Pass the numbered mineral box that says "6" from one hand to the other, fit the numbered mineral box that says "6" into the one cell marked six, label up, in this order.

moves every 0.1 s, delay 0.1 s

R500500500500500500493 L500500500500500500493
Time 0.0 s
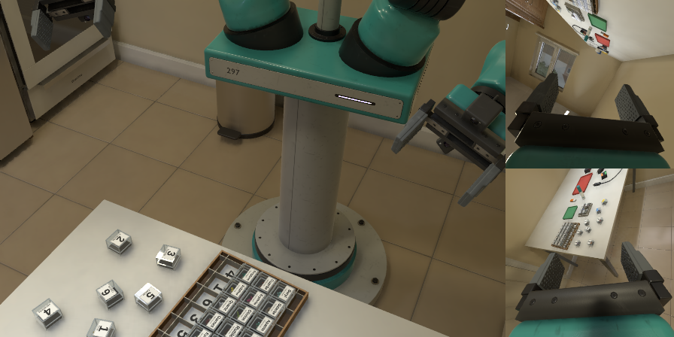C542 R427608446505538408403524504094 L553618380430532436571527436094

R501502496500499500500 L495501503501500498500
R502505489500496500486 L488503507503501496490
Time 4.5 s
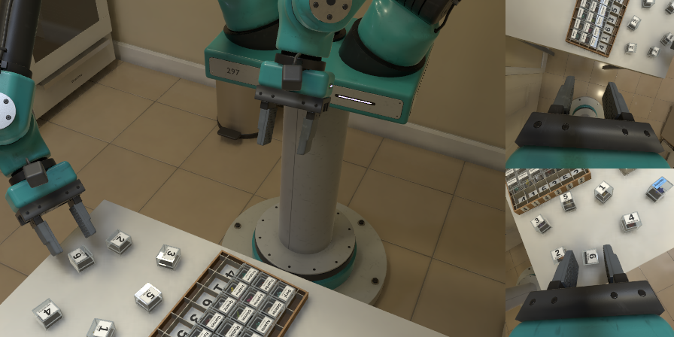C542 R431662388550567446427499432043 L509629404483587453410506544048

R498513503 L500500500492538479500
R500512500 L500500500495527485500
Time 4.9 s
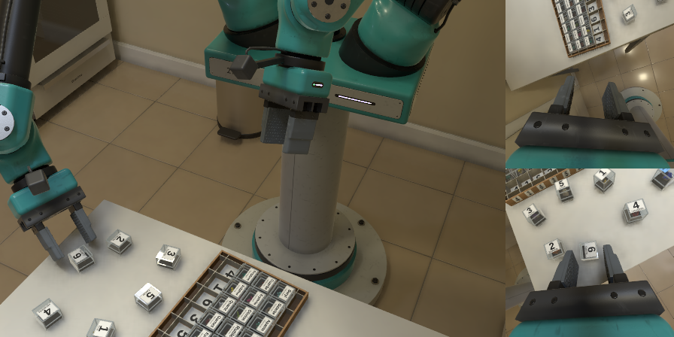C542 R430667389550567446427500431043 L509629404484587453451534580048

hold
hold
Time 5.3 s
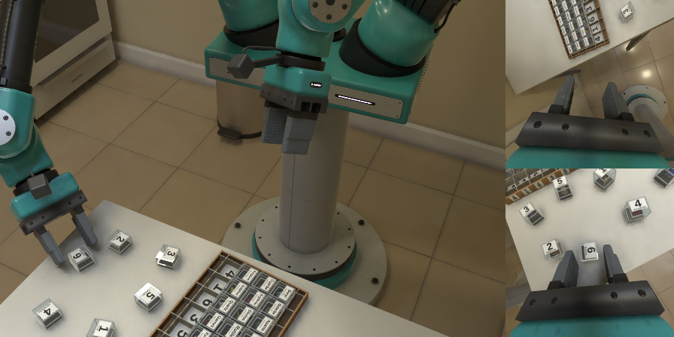C542 R431668389550567446427500431043 L509629404483587453453535581048

R500500500501500500460
R500500500500500500467
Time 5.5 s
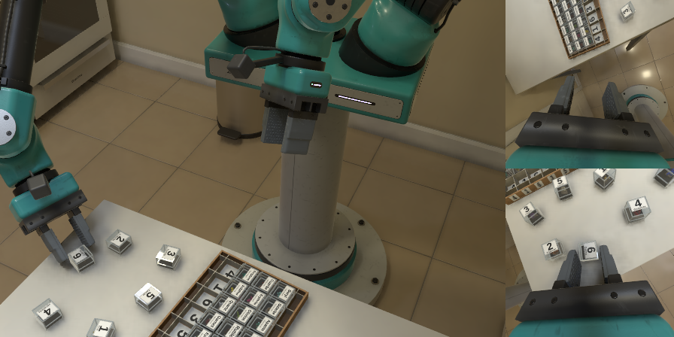C542 R431668389550568447427500431029 L509629404483587453453535581048

hold
hold
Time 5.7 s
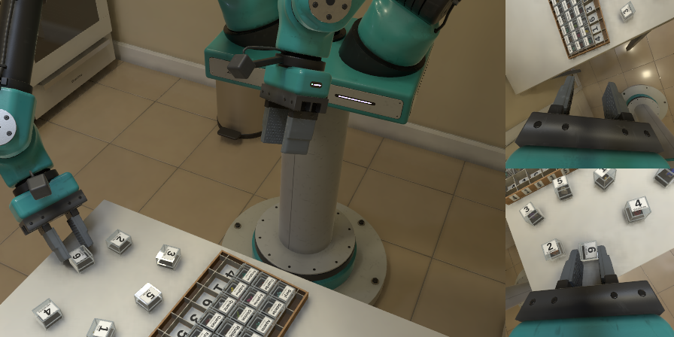C542 R431668389550568446427500431027 L509629404483587453453535581048

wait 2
R501491500499500500500 L498502500500500499500
R503481499498499501500 L495503499
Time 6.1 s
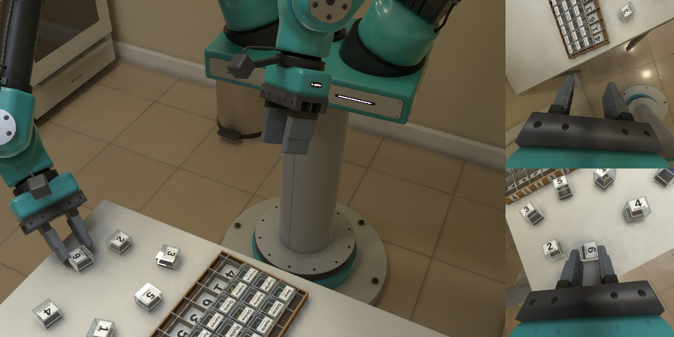C542 R431668389550568446427500431027 L509629404483587453453535581048

R508474498496493503500 L491505499
R513474498495487505500 L488507498501500499500
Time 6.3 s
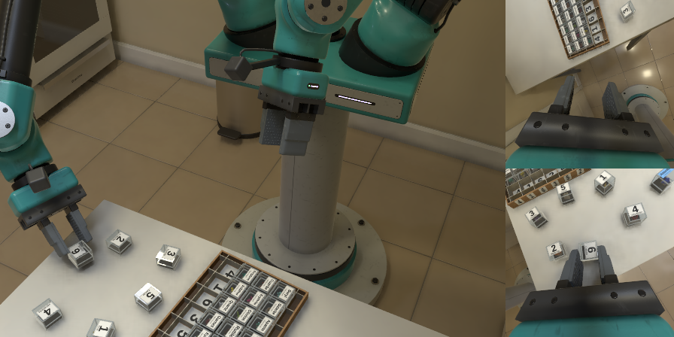C542 R431664389550567445427498431027 L508629404484587453454535581048

R516477498494483506500 L487508498
R517483498495482506500 L488508497501500499500
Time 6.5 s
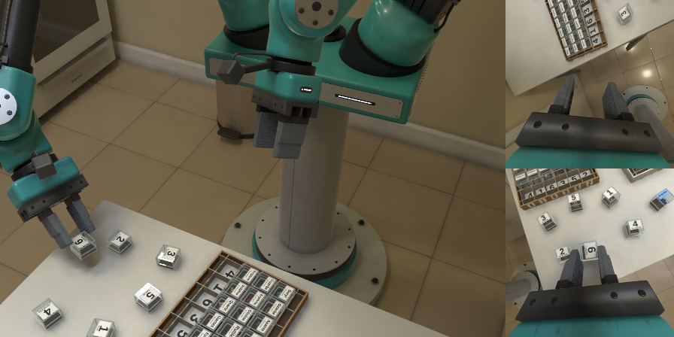C542 R434658389553567448434493425027 L505631404484587454454535581048

R517486497495482506500 L487507496
R517487497495482505500 L487507495501500500500
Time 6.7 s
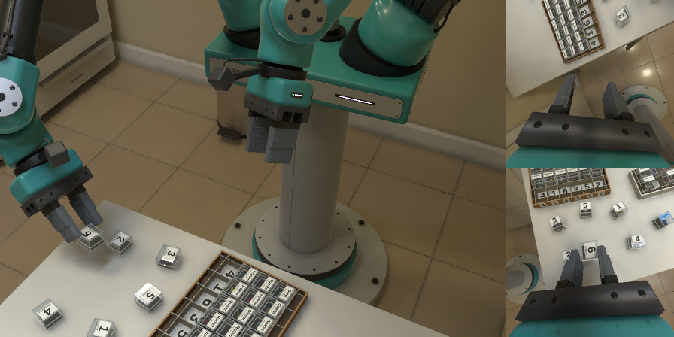C542 R437654388556567452446487417027 L502632403485588454454535582048

R517489498496482505500 L487506495
R518490497496482505500 L486507495
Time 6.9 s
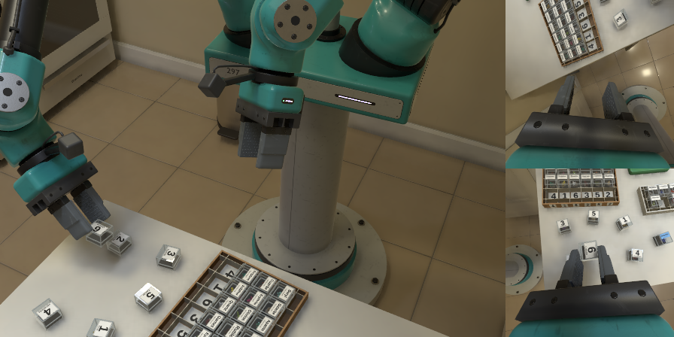C542 R441651388560568458458482411027 L500634402485588455454534582048

R519492497496482505500 L486506494
R519494498496482505500 L487505493
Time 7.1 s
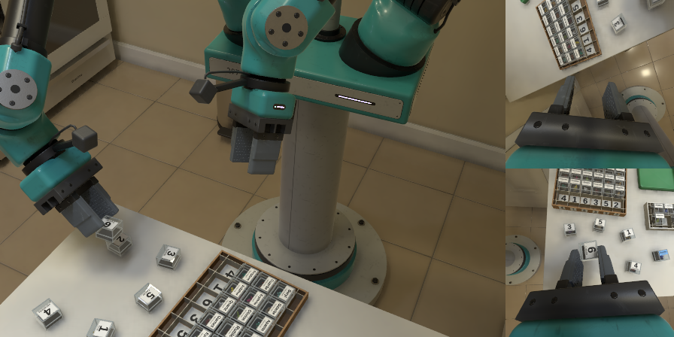C542 R445649387562569464471477407027 L497636401485588455454534582048

R519493497495482505500 L487505493
R519494497496482505500 L487505493
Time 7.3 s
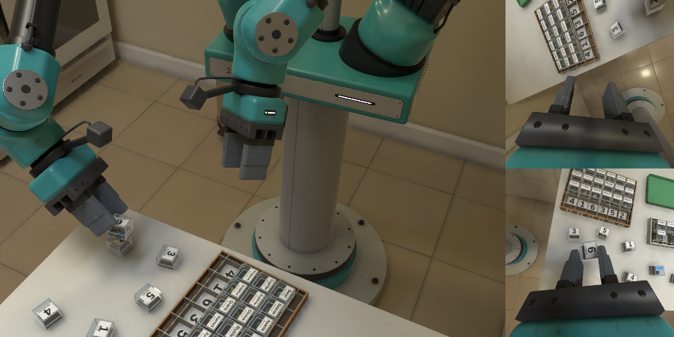C542 R449648387564571470485474405027 L494637399485588455454534582048

R519494497496482505500 L487505493
R520495498496482505500 L488504493499500501500
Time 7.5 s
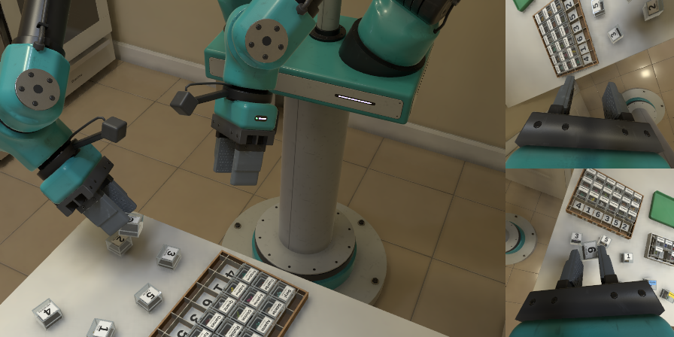C542 R453646386565572477499470405027 L491638398485588455454534582048

R520495498497482505500 L487504492
R521496497497482505500 L487504491499500501500
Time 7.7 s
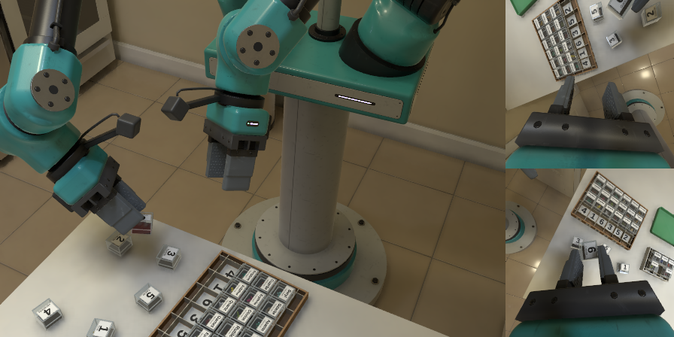C542 R457645385565574484513467406027 L488639396485588455454534582048

R521496496497482504500 L487505492499500501500
R521497497497483504500 L489503493
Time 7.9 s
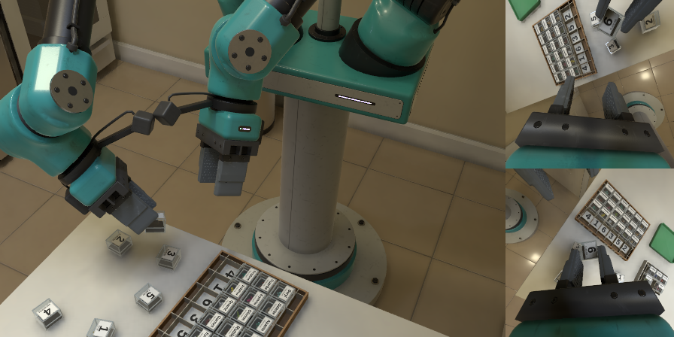C542 R462644385564576491527466410027 L485640394484587454454535582048

R516497498498487503500 L492502494499500501500
R510498498499493502500 L495502496
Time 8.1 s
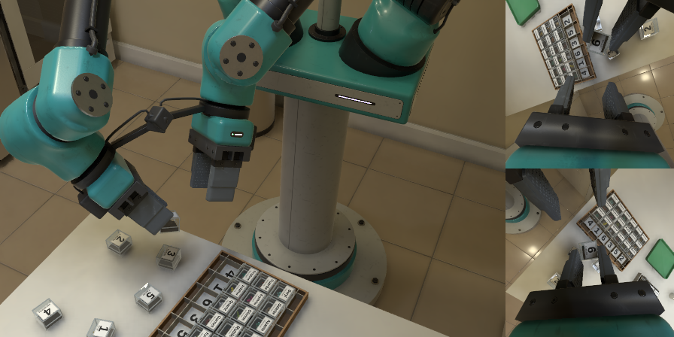C542 R466643384563578497540465415027 L483641393484587454453535581048

R504500499499497501500
hold
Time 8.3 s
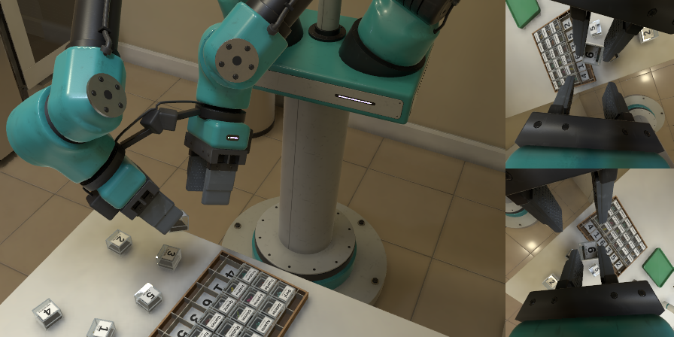C542 R469643384562579501545465418027 L482641392483587453453535581048

hold
hold
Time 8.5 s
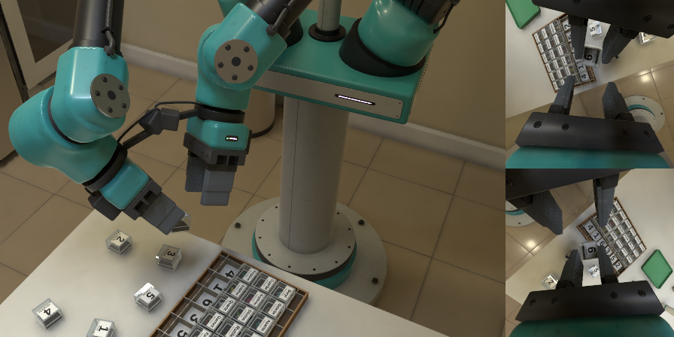C542 R469643384561579501546464419027 L482641392483587453453535581048

L498502497
L497504495499500500500
L496506492
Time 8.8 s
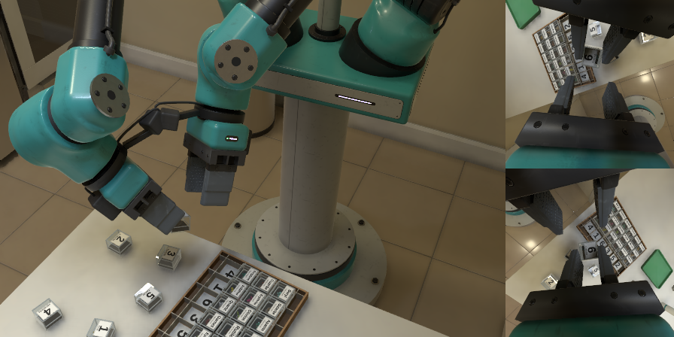C542 R469643384561579500546464419027 L481641391483587453453535581048

L494507491
L493507491
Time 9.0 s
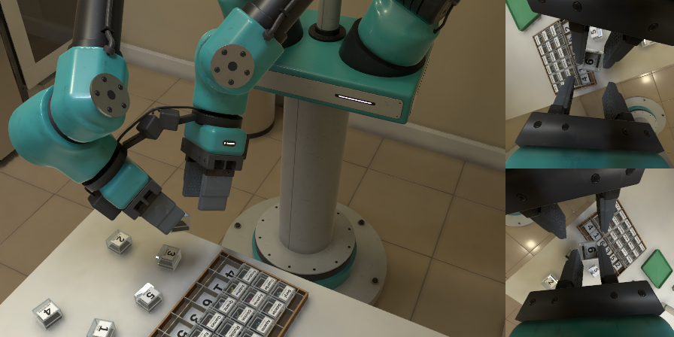C542 R469643384561579500546464419027 L480643390483586452453536581048

L493505493499501500500
L495503495
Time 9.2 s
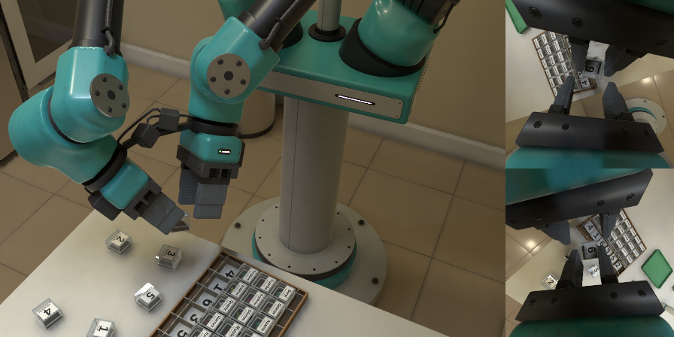C542 R469643384561579500546464419027 L479644388483586452453536581048

L496501497
hold
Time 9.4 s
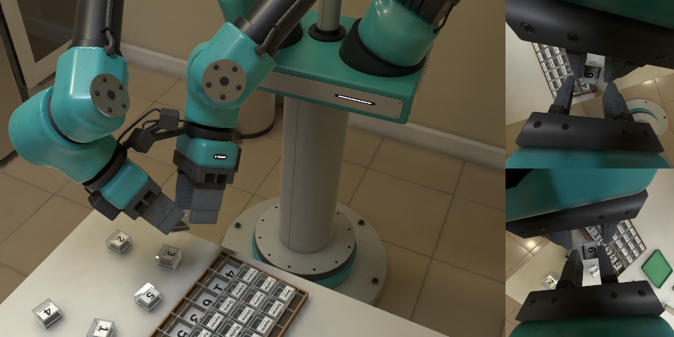C542 R469643384561579500546464419027 L478645386483586452454536581048

hold
L500500500500500500460
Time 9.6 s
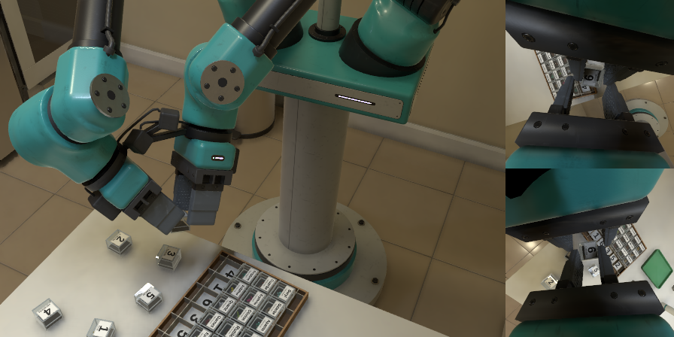C542 R469643384561579500546464419027 L477645386483586452454536581048

L500500500500500500460
L500500500500500500460
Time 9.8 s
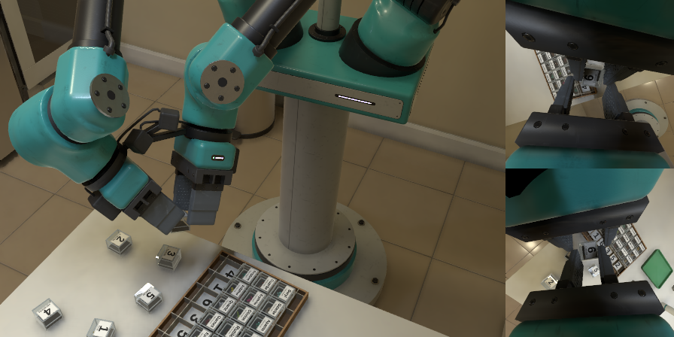C542 R469643384561579500546464419027 L477645386483586452454536581044

L500500500500500500465
hold
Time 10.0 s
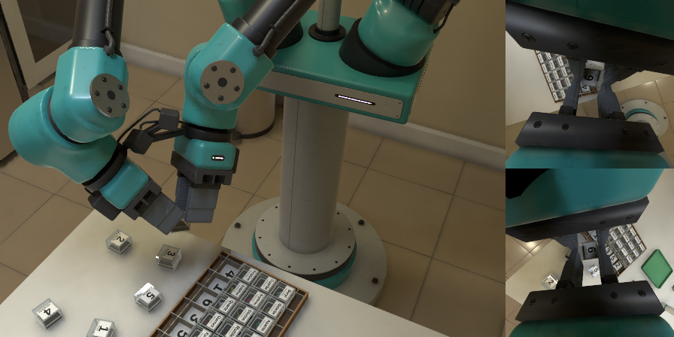C542 R469643384561579500546464419027 L477645386483586452454536581028

hold
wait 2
R501500500500500500521
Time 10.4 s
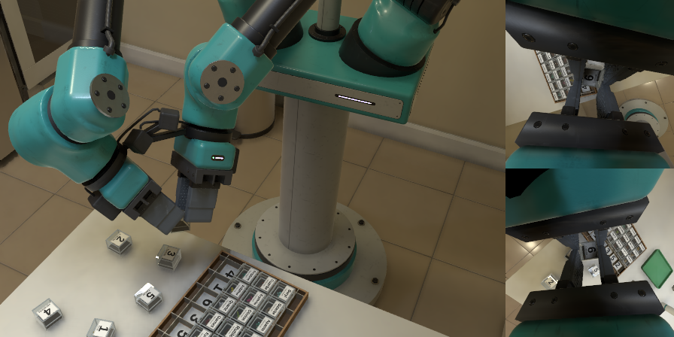C542 R469643384561579500546464419027 L477645386483586452454536581027

hold
hold
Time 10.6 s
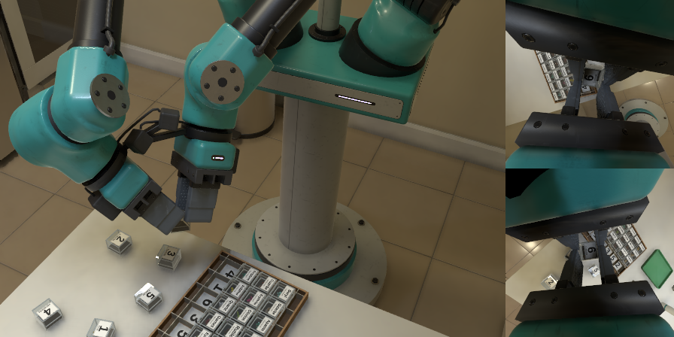C542 R469643384561579500546465419032 L477645386483586452454536581027

hold
hold
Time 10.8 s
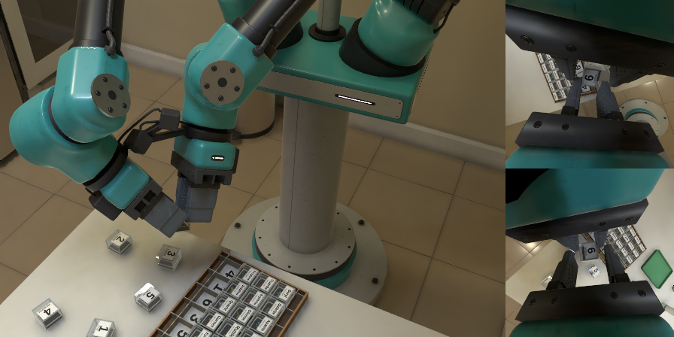C542 R469643384561579500546465419048 L477645386483586452454536581027

hold
R496496500
R490489502499501500500
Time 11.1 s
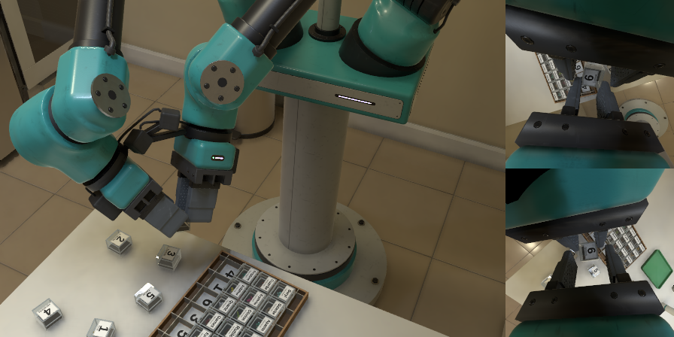C542 R469643384561579500546464419048 L477645386483586452454536581027

R482481507498502500500 L500500500501493504500
R475475515499504500500 L500500500504482510500
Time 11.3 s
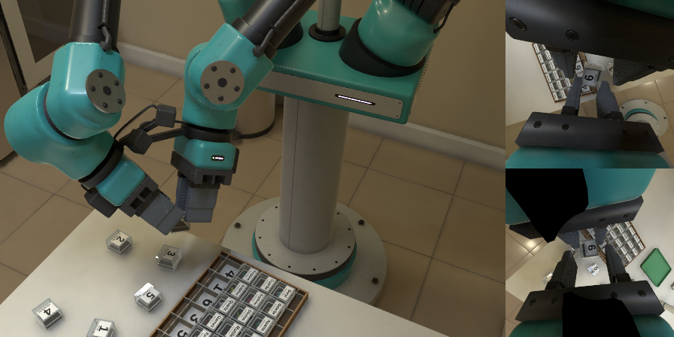C542 R467641384561579500546464419048 L477645386483586452454536581027

R472475524500504500500 L500500500506471516500
R474480530501503499500 L500500500508463521500
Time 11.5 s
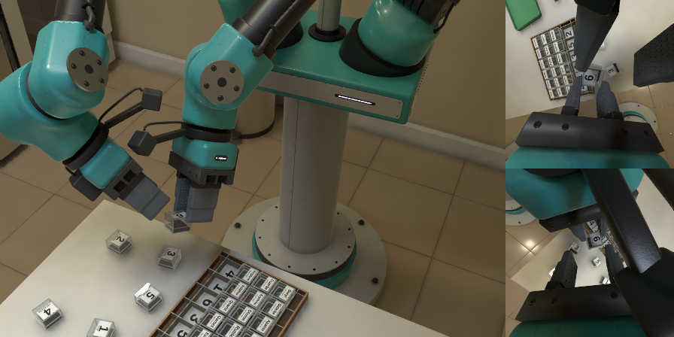C542 R462636387561579497543463418048 L477645386483586452442531575027

R476485534503503499500 L500500500509458523500
R478488537504503499500 L501500500509456524500
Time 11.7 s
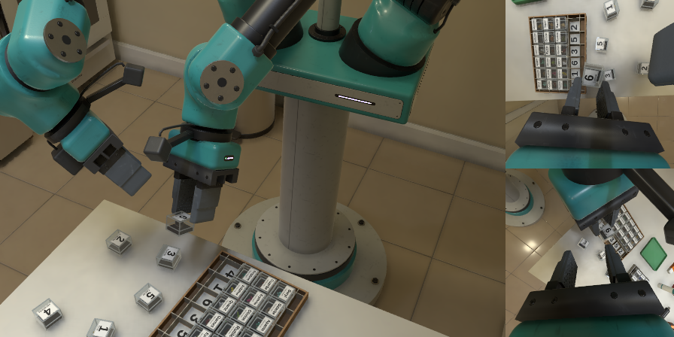C542 R456631393562579496541463417048 L477645386483586452419516557027

R479490539504503499500 L500500500509458524500
R480493541505503499500 L500500500508463521500
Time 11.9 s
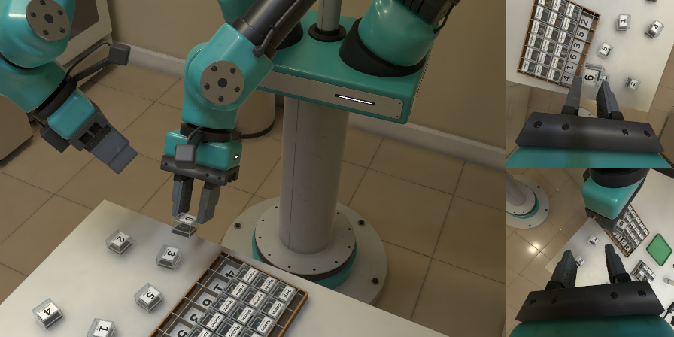C542 R451628402562578496539465415048 L477645386483586452404497527027

R482494538505503499500 L500500499506470516500
R487496528503502499500 L500500496504480509500
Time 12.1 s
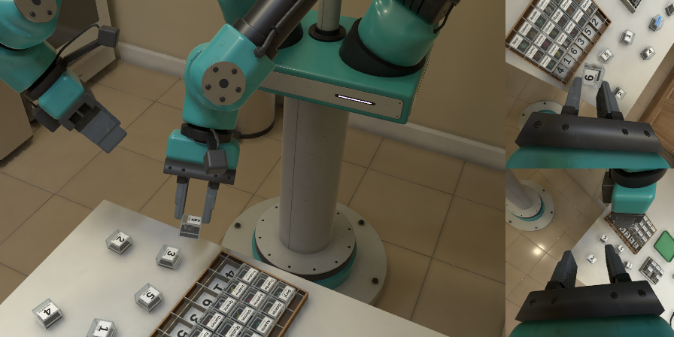C542 R447626410563578497536468413048 L477645386483586452402480499027

R493499516502501499500 L500501492504487503500
R497500507 L500501489506486502500
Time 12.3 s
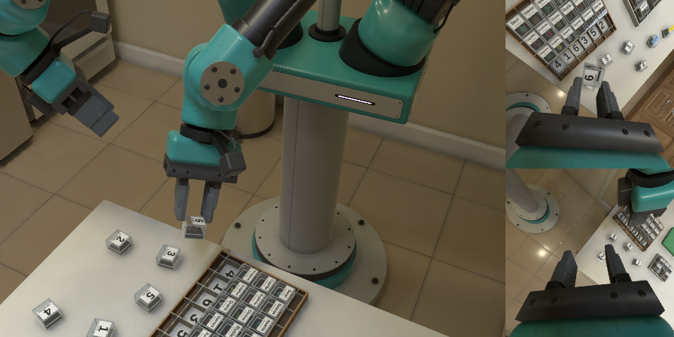C542 R444625417563577498534469411048 L477645385484586452405473483027

L500502488507484502500
L500502488508483503500
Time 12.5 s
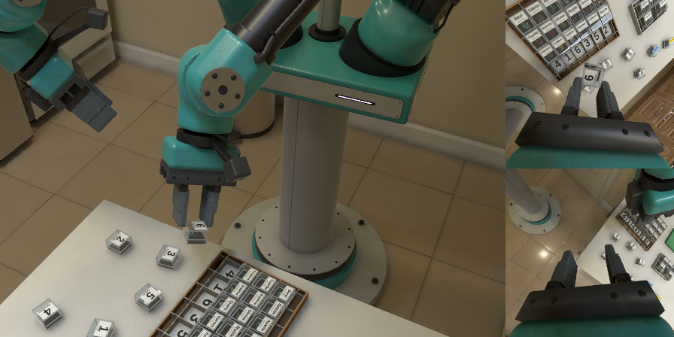C542 R443625419564577498534470411048 L477645383488588455408473472027

L499503489508484503500
L500505489509484502500
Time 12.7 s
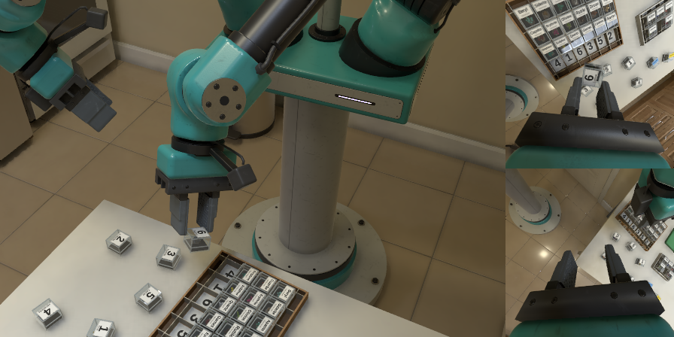C542 R443625419564577499534470411048 L477646380492591459413473458027

L500506490509484502500
L500507490509484503500
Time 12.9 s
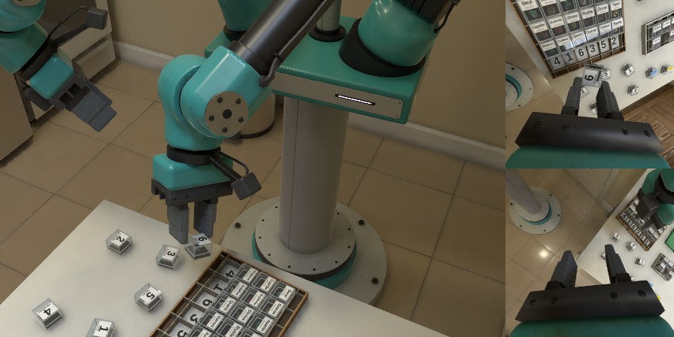C542 R443625419564577499534470411048 L477647378495593464420475446027

L499508491510484503500
L500511491511485503500
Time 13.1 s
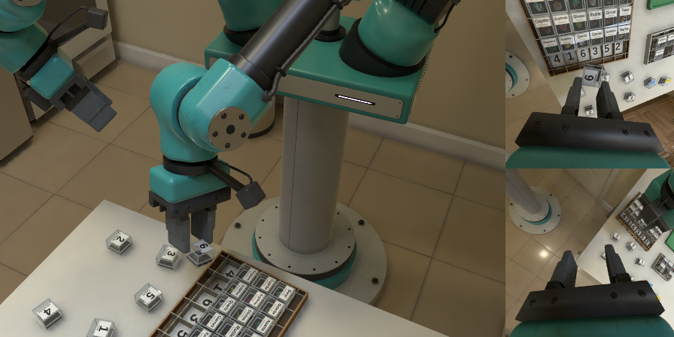C542 R443625419564577499534470411048 L477648376497595470427477435027

L499514493511485502500
L499517494510487502500
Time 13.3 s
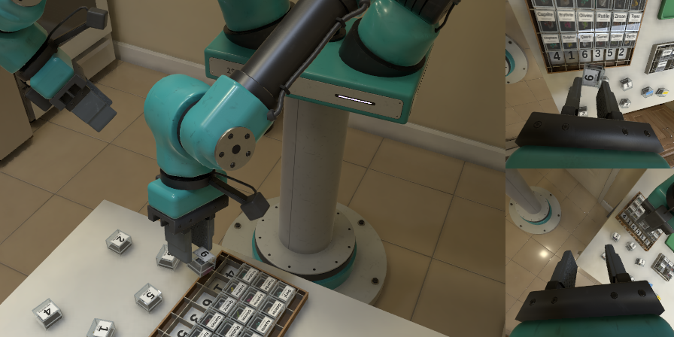C542 R443625419564577499534470411048 L477651374498597478436482425027

L499519496509490501500
L500518498506494500500
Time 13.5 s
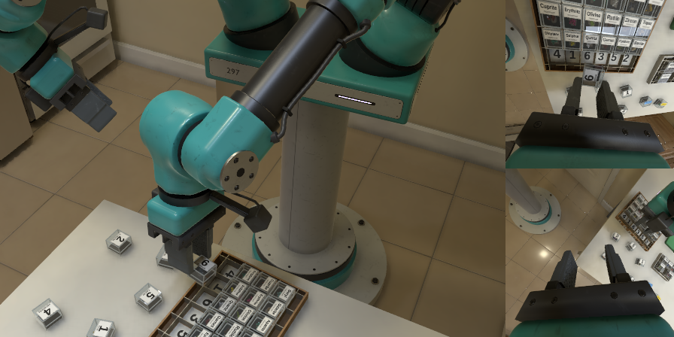C542 R443625419564577499534470411048 L477654373499599485444487418027

L500513499
L501506499
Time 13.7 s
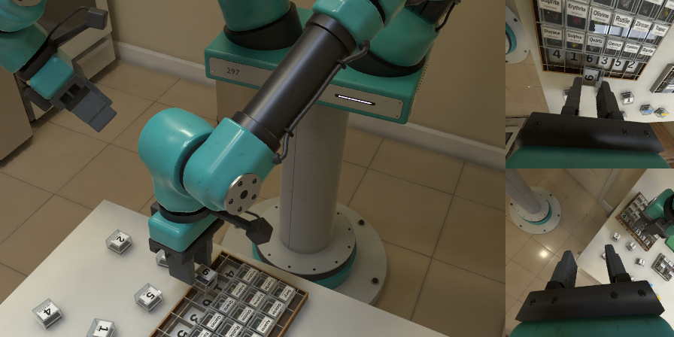C542 R443625419564577499534470411048 L477658373499600491449492414027

hold
hold
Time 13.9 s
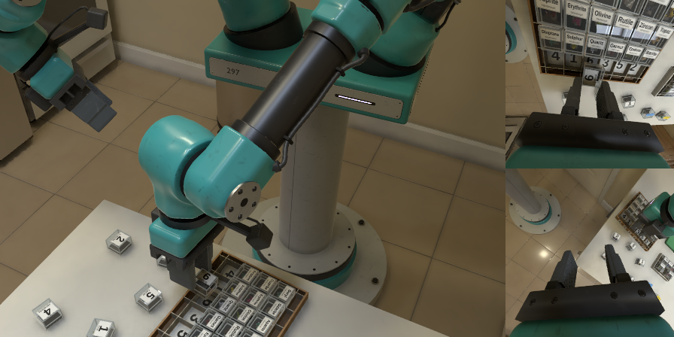C542 R443625419564577499534470411048 L477660372499600491449492414027

hold
L500503500
L500506499500500499500
